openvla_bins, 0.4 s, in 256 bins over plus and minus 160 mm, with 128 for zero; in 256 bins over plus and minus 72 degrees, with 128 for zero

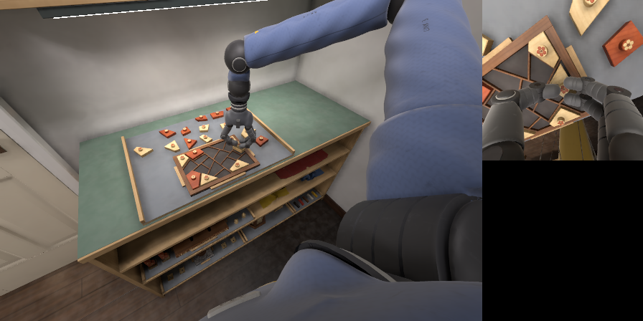R -10 -68 820, -1 72 70, 100 5 -4, 4, tips 0 -15 158, 15 11 160, -15 13 161. Base. Camera 1434, 0 -69 -73

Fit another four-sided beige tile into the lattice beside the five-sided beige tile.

128 135 135 128 128 127 2 128 128 128 128 128 128 128 128 128 128 128 128
